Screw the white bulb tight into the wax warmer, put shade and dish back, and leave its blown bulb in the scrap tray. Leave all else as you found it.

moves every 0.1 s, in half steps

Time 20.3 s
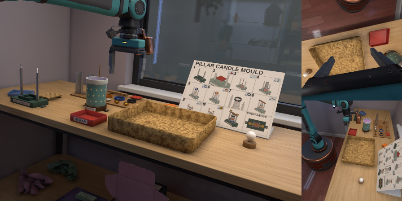C514 R482539492500600500410500544110

R497498499
R494498506500506500500
R488500516500514500500
R477504541500528500500
R462508566500542500500
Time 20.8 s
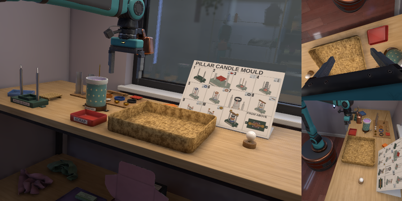C514 R480539494500600500413500550110

R449512593500552500500
R440514611500556500500
R434512619500558500500
R432514624502558499500
R430512625502560499500
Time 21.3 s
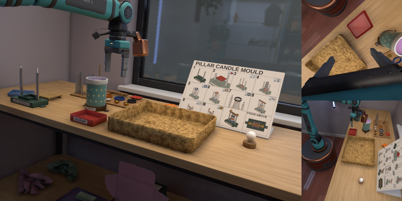C514 R468543518500600500441500581110

R430514625502560499500
R432514624500560500500
R432514624500558500500
R432514624501558502500
R432516624503558501500
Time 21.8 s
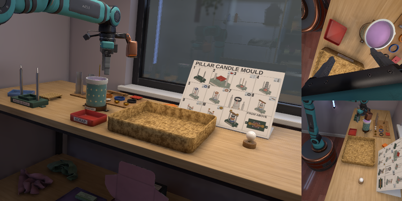C514 R454546544500600499479501598110

R434518619503560501500
R438520611500560500500
R449518591500554500500
R462518566500544500500
R476514539503528501500
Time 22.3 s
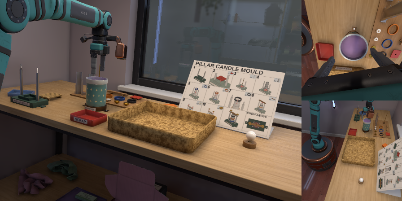C514 R444550563500600499517501599110

R489506518503516501500
hold
R500498500500502500500
hold
hold
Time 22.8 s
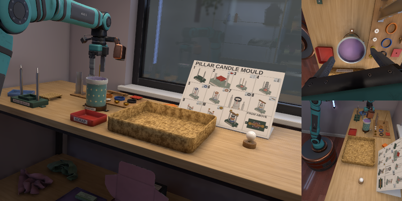C514 R443551565500600500521500598110

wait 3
R499496496
hold
R500494494
R501496496
hold
hold
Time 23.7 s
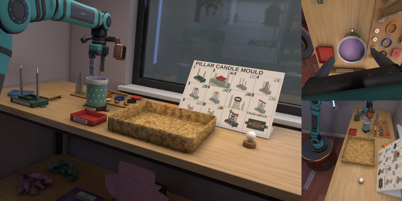C514 R443551565500600500521500598110

R499508498
R499520498
R501540496
R501552496
R501552496
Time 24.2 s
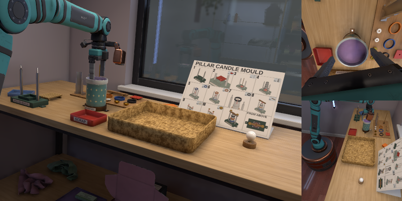C514 R443556565500600500521500598110

R501542496
R499524498
R499512498
hold
R499498498500500500480
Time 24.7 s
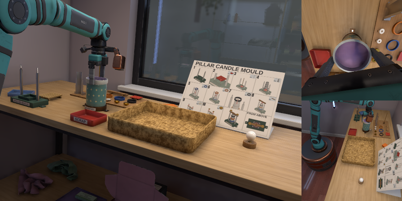C514 R443562564500600500521500598110

hold
hold
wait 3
R501484497
R499470496500502500500
R484450484502510499500
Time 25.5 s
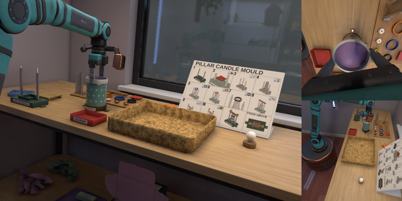C514 R443561564500600499521500598101

R465438469502520499500
R438440444500532500500
R419456427500540500500
R407490418500546500500
R402524415500548500500
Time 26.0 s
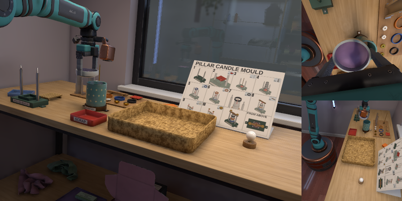C514 R431552554501600500541499591101

R409556422499548503500
R417580429499548503500
R430598438499548503500
R442608447500548500500
R455612457500548500500
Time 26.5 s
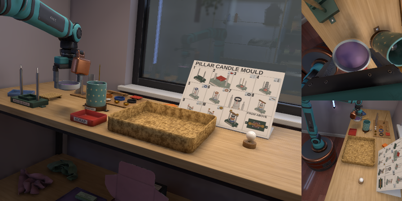C514 R416566542500600500567500574101

R467606468500548500500
R479586479500540500500
R490562488500532500500
R496534495
hold
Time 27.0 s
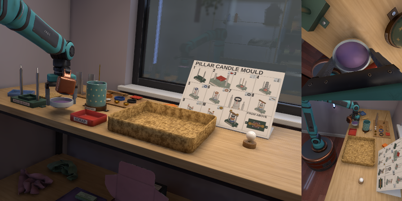C514 R410585537500600500586500551101

hold
R501498497500502500500
hold
hold
hold
R499504498
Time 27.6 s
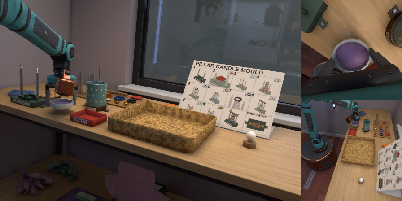C514 R410586537500600500587500549101

R499512498
R499520498
R499524498
R499522498
R499518498
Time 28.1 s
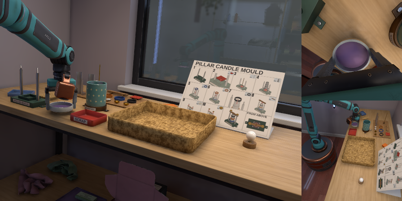C514 R410590537500600500587500549101

R501510497
R501506497500500500510
hold
hold
hold
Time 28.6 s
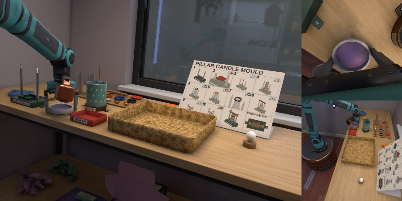C514 R410592537500600500587500549110

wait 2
R499482498
R501464497
R505430503500502500500
R513402508500504500500
R526378521500506500500
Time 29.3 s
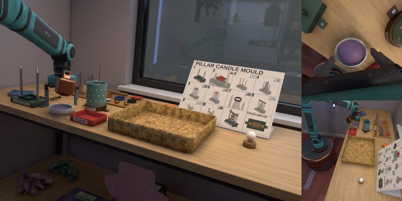C514 R411583537500600500587500549110

R539368530501506502500
R553370542501506502500
R564376551500506500500
R576388562500506500500
R587404571
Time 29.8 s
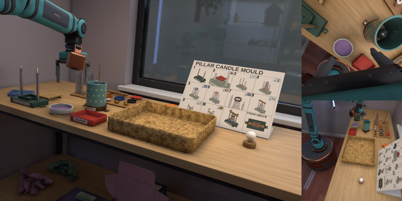C514 R420560545500600500589500545110

R596432581500506500500
R604462585
R593502578502506499500
R578534564502506499500
R550550539
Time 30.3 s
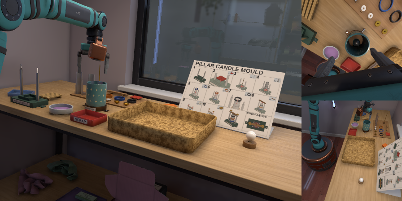C514 R440552562499600500591501542110

R527546519
R508532506
R502514499
hold
R499500498500502500500
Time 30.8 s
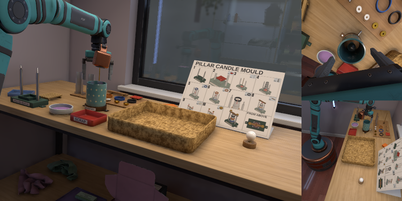C514 R443559564500600500591500541110

hold
R499498498
hold
R499502498
R499514498
R499532498
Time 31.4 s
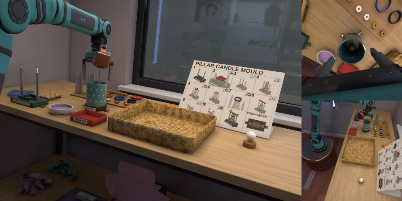C514 R443559565500600500592500540110

R499550498
R500558500
R499552498
R499536498
R499518498
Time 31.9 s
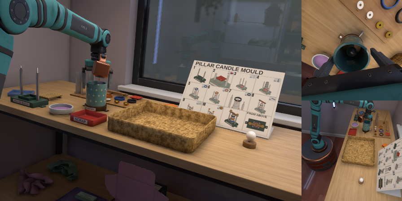C514 R443570565500600500592500540110

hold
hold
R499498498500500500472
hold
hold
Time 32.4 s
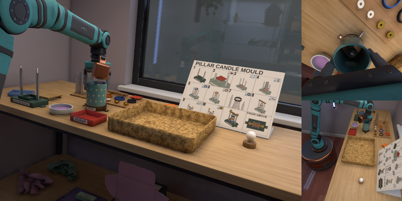C514 R443571565500600500592500540093

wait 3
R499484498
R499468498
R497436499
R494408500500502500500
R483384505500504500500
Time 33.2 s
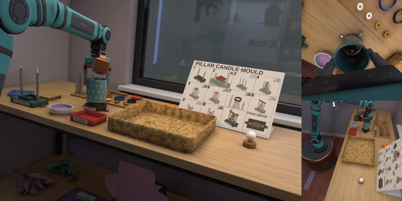C514 R442563565500600500592500540094

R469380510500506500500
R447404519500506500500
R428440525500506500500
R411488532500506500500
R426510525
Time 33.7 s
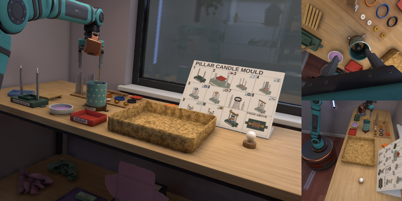C514 R434547568500600500593500536082

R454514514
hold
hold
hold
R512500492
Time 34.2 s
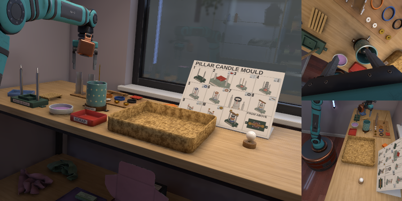C514 R426549571500600500594500535082

R529504487500498500528
R559512475500496500500
R582518468500494500500
R585528465500494500500
R572534469500494500500
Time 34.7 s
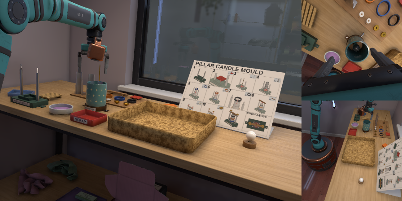C514 R439553566500600499593500538110

R546538479
R524536488500496500500
R509524495
R501512497
hold
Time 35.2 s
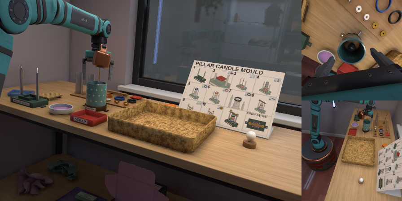C514 R443559565500600499592501540110

hold
hold
R499508498
R499522498
R499542498
R499556498
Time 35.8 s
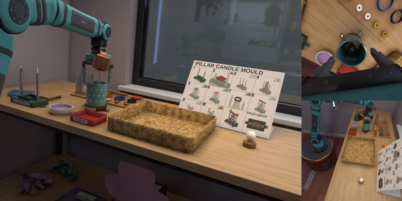C514 R443563565500600499592501540110

R499556498
R499546498
R501528497
R501512497
hold
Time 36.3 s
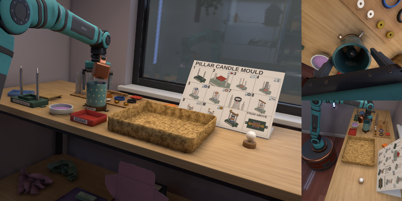C514 R443571565500600499592501540110

R499498498502500499472
hold
hold
hold
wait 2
R499484498
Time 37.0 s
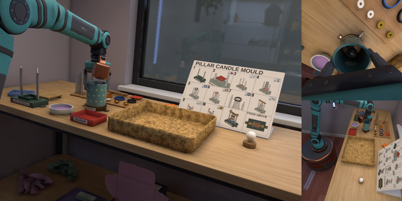C514 R443571565500600500592500540094

R499468498
R497436499
R494408500500502500500
R483384505500504500500
R468378510500506500500
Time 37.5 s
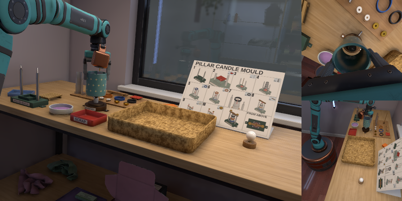C514 R441556565500600500592500539094

R447400519500506500500
R428436525500506500500
R410486532500506500500
R398528536500506500500
R398562536500506500500
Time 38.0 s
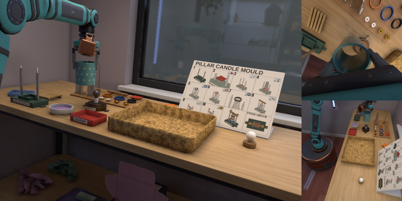C514 R425550571501600499594500534094

R404582534500506500500
R417590528500506500500
R430588524501506502500
R452572515
R471552507501504502500
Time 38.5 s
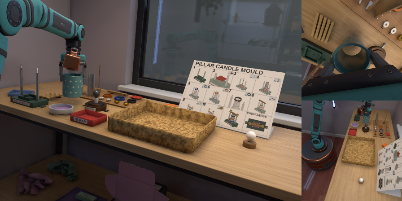C514 R411566577500600499595500531094

R488528502
R496512499
hold
hold
hold
R499502498
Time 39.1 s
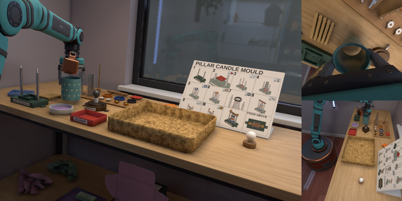C514 R409570578500600499595500530094

R501510497
R501520497
R501524497
R501522497
R501518497
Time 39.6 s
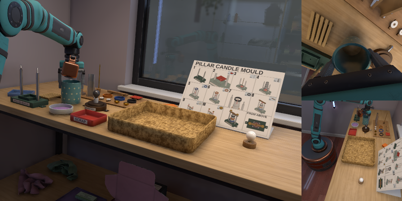C514 R409575578500600499595500530094

hold
R501504497500500500517
hold
hold
R499498498
hold
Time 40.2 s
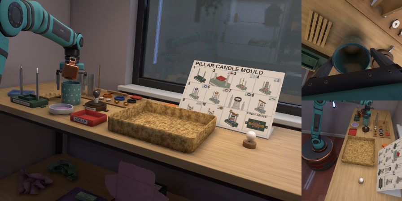C514 R409576578500600499595500530110

hold
R501484497500502500500
R501468497500506500500
R501438497500510500500
R505410494502514499500
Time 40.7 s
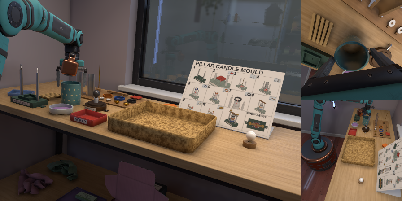C514 R409571578500600499596500527110

R516388491502518499500
R531380486500518500500
R557396476500520500500
R582424466500518500460
R604466457500520500460
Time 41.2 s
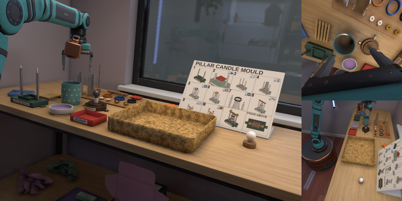C514 R419551574500600500599500514100

R615504452500518500460
R613544454500518500465
R604570457500518500500
R584594466500520500500
R563606472499520498500
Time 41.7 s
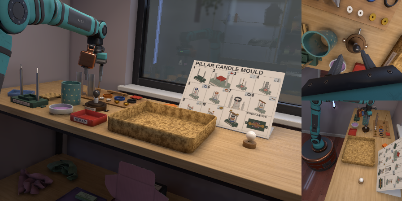C514 R439563566499600500600501501054

R538604482499520498500
R520592490499518498500
R507566496500516500500
R501544497500512500500
R499522498
